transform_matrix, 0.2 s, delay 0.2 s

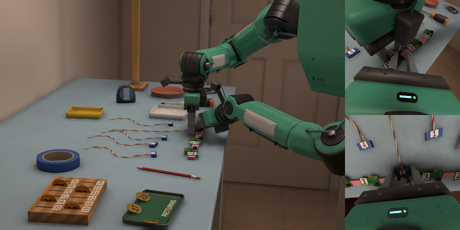R 259 -450 838, 1 0 -100, -75 -67 -1, 46. L 229 -425 847, -19 -84 -50, -97 23 -1, 24. Camera 1430 676 1338, -67 -69 -27, -72 69 3
right matrix: 0.665 -0.746 0.008 0.259 -0.747 -0.665 0.001 -0.450 0.005 -0.006 -1.000 0.838; gripper: 0.046
left matrix: -0.120 -0.973 -0.195 0.229 -0.488 0.229 -0.842 -0.425 0.865 -0.006 -0.503 0.847; gripper: 0.024

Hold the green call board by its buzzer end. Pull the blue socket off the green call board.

right matrix: 0.665 -0.747 0.006 0.259 -0.747 -0.665 0.002 -0.449 0.002 -0.006 -1.000 0.838; gripper: 0.002
left matrix: -0.119 -0.974 -0.195 0.230 -0.489 0.228 -0.842 -0.424 0.864 -0.005 -0.503 0.847; gripper: 0.000
